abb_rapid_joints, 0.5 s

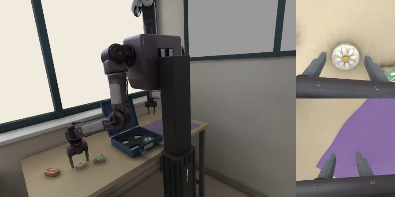R joints 10 1 13 79 27 -88 5, 481 -344 108, 0 0 -100, -71 -71 0, 41. L joints -12 4 31 85 -39 -74 8, 331 396 31, 0 -1 -100, 1 -100 1, 80. Torso joints 937. Base. Camera -635 640 612, 74 -63 -23, -66 -75 -7
T_ROB_R: MoveAbsJ [10.0,1.2,12.5,78.8,27.0,-88.1,5.5], vmax, fine, tool0;
T_ROB_R: g_MoveTo 40.8;
T_ROB_L: MoveAbsJ [-11.7,4.4,31.1,85.2,-39.0,-73.7,8.3], vmax, fine, tool0;
T_ROB_L: g_MoveTo 79.9;
Set_torso [936.9];
Set_base [0.0,0.0,0.0];

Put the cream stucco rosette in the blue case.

T_ROB_L: MoveAbsJ [-11.8,4.6,30.6,84.9,-38.4,-73.1,8.4], vmax, fine, tool0;
T_ROB_L: g_MoveTo 43.9;
Set_base [-0.2,-0.2,0.0];
